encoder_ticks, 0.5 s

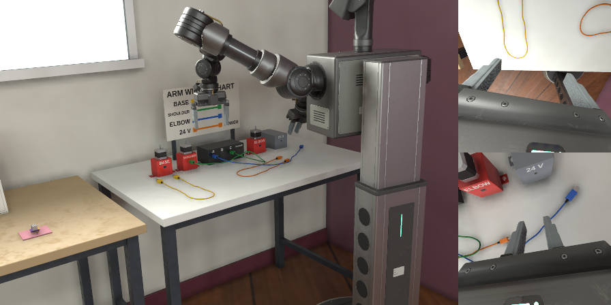R joints 87 11 -95 91 -74 -29 158, 611 -48 113, 46 8 -88, 17 -99 0, 31. L joints -9 122 9 133 -67 21 143, 334 465 260, 0 0 -100, 0 -100 0, 110. Torso joints 756. Base. Camera -1349 1088 636, 89 -37 -26, -39 -92 -4
3037,2170,966,3080,1204,1716,3840,31,1943,3431,2153,3562,1290,2289,3671,110,756,0,0,2048

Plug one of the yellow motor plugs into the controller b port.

3037,2166,966,3077,1204,1716,3841,31,1949,3427,2147,3561,1286,2288,3665,110,756,0,0,1944
